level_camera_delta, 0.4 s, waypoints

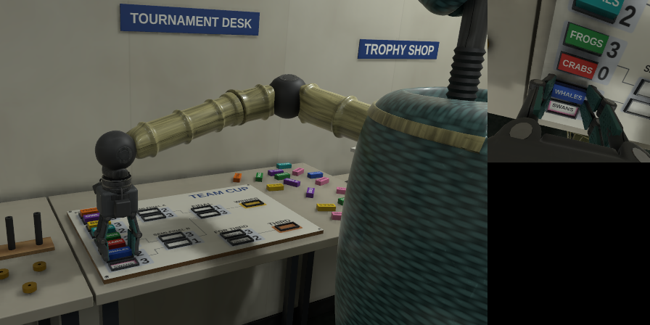R -262 518 977, 0 100 0, 86 0 50, 55. Base. Camera 545, 2 29 96, 100 -5 0

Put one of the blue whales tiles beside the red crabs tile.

R500502500500500500489 B500500501
